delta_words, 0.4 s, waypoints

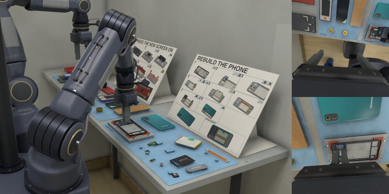R -77 486 1205, 1 100 0, 48 0 -88, 6. L -267 274 1362, 0 100 0, 53 0 -85, 110. Base. Camera 515, 0 31 95, 100 0 0

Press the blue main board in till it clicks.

R right 5 up 17 near 13 tipaway 0 open 18 L away 1 B500500500
